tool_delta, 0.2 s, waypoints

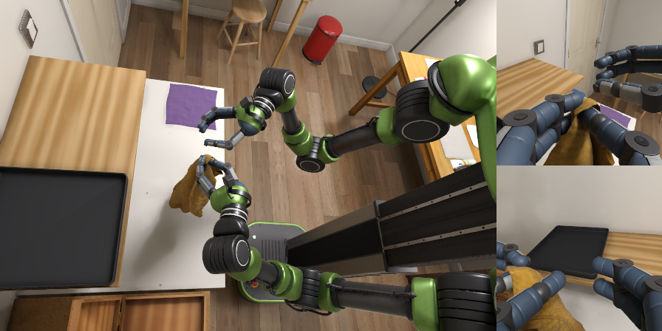R 60 651 371, -88 31 -36, -37 1 93, 25, tips 0 -22 145, 12 21 146, -12 21 146. L 64 656 294, -48 28 83, 87 -1 50, 0, tips 0 5 146, 12 -5 148, -12 -6 147. Base. Camera 2041, 23 89 40, 97 -25 0

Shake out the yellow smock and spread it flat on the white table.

R500501500498500500512t500494500i500504500m500505500 L500500500500500500500t500467478i500525486m500526486
